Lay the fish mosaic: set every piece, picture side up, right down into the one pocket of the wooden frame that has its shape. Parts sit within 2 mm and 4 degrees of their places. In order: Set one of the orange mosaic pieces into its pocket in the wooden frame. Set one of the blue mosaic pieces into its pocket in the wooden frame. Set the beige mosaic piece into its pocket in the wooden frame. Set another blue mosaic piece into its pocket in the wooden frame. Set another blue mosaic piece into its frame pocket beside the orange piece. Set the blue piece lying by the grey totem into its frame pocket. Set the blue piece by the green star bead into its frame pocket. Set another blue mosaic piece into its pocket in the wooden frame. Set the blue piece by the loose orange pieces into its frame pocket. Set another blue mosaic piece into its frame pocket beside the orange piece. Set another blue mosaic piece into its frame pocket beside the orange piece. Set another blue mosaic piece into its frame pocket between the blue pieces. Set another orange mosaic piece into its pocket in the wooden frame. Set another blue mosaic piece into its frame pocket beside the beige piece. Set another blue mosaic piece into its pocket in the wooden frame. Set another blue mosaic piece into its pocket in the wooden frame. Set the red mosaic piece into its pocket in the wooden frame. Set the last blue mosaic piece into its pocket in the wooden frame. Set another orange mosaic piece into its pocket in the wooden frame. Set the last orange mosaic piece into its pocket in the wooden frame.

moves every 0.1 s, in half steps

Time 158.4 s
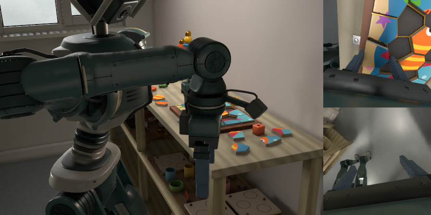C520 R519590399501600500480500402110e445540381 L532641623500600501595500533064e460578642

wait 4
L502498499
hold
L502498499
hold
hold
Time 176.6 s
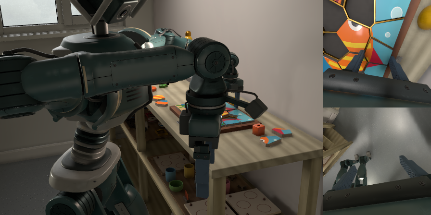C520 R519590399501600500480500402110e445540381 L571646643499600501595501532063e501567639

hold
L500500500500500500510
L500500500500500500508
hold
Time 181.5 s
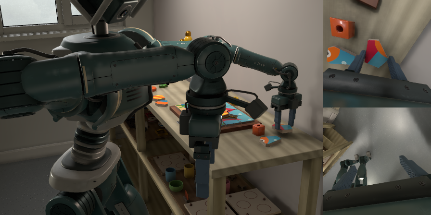C520 R519590399501600500480500402110e445540381 L614644585499600501588500547057e544569601

L465444561500458500500
L446468588500450500500
L424488596500446500500e429482592
L411496586500446500500e414484591
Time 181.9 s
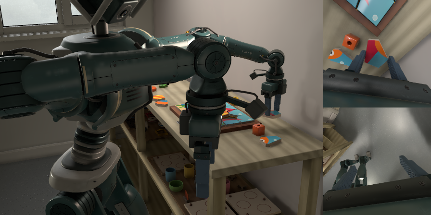C520 R519590399501600500480500402110e445540381 L604635601500600501567500574057e533563618

L396500569501446502500e406492585
L390500556500446503500
L393502546498450501500
L402506539500454500500
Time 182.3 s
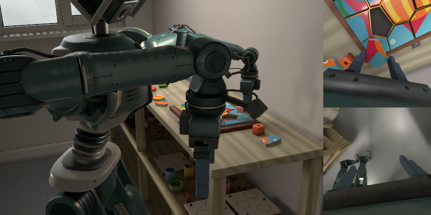C520 R519590399501600500480500402110e445540381 L582636613499600500535500594057e512563634

L418512530501460502500
L440520522501468502500
L463526513498478501500
L482526507498488501500
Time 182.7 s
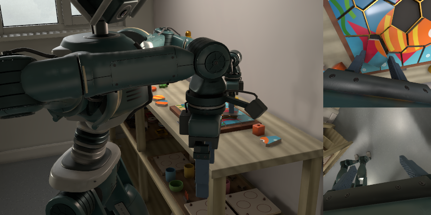C520 R519590399501600500480501402110e445540381 L568639618499600501512500599057e500566640

L494516502500494500500
hold
hold
hold
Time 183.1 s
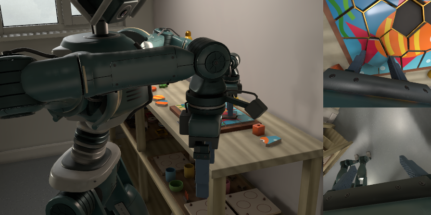C520 R519590399501600500480500402110e445540381 L568641619499600501509499600057e499566640

L500504500
L500508500
L500514500
L500516500500502500500
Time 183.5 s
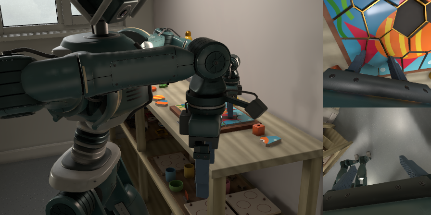C520 R519590399501600500480500402110e445540381 L567644619499600501510500600057e500566640

L500514500
L502510499
hold
hold
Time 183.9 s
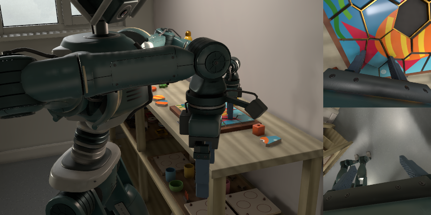C520 R519590399501600500480500402110e445540381 L568646619499600501510499599057e501566639

hold
L498500501500500500510
L500500500500500500508
L500500500
hold
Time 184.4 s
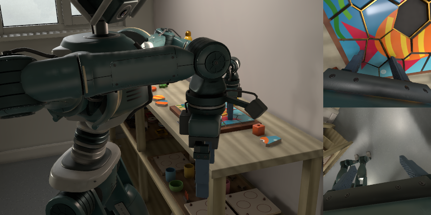C520 R519590399501600500480500402110e445540381 L568646619499600501510500599065e501566639

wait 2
L500486500500500500520
L505470496500506500500
L524462479500520500500
L549464459500536500500
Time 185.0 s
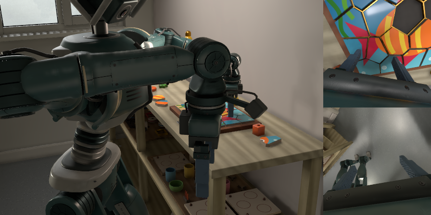C520 R519589399501600500480500402110e445540381 L569641617499600501516500599084e501566639

L573476438500550500500
L587492423500558500500e599480447
L587500411500560500500e602480437
L579498402500562500500
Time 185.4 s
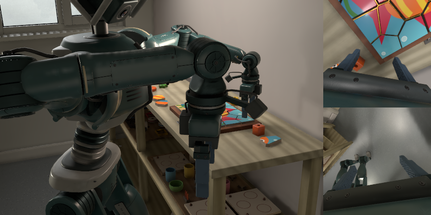C520 R519590399501600500480500402110e445540381 L586638602499600501553500585085e520562629

L561500393500562500500
L546500387499560498500
L529502389499558498500
L517504396498552501500
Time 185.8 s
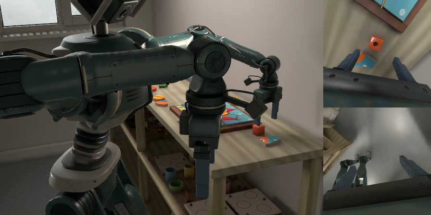C520 R519590399501600500480500402110e445540381 L596638579499600501584500554085e535562615

L508512414498544501500
L505522435499534498500e526502462
L505528462499524498500
L503524482500514500500
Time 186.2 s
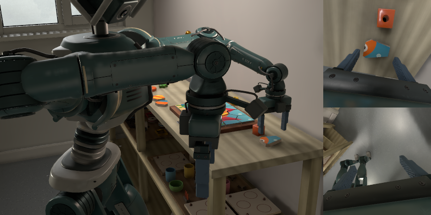C520 R519590399501600500480500402110e445540381 L598642565499600500595501531085e541563607

L500516494500506500500
L500506500
hold
hold
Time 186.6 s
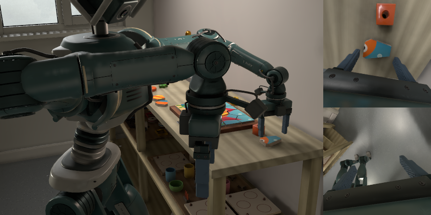C520 R519590399501600500480500402110e445540381 L598644564499600500596501528085e542564606

L500506500
L500514500
L500522500
L500524500
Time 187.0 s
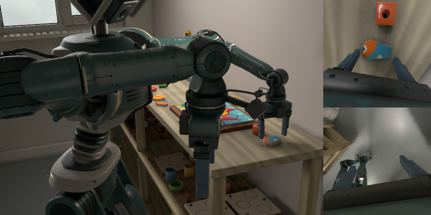C520 R519590399501600500480500402110e445540381 L598646564499600500596501528085e542565606

L500520500
L500514500
hold
hold
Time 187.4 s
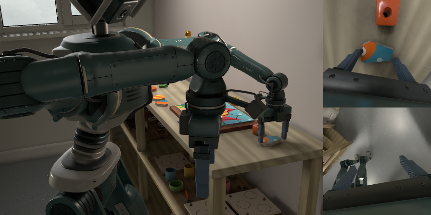C520 R519590399501600500480500402110e445540381 L598649564499600500596501528085e542567605

hold
L500500500500500500486
hold
hold
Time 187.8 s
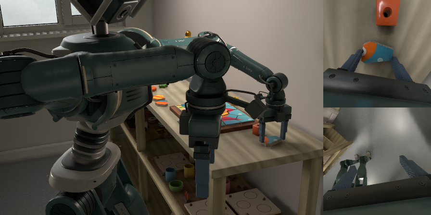C520 R519590399501600500480500402110e445540381 L598649564499600500596501528075e542567605

hold
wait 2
L500484500
L500466500500498500500
L501436502500494500500
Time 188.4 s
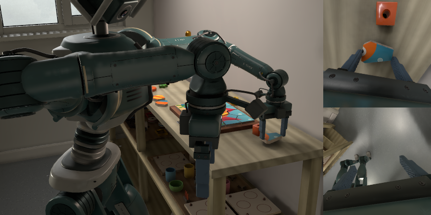C520 R519590399501600500480500402110e445540381 L598645564499600500596501529075e542565606

L495420510500488500500
L479434547500476500500
L460464586500462500500
L448488612500456500500
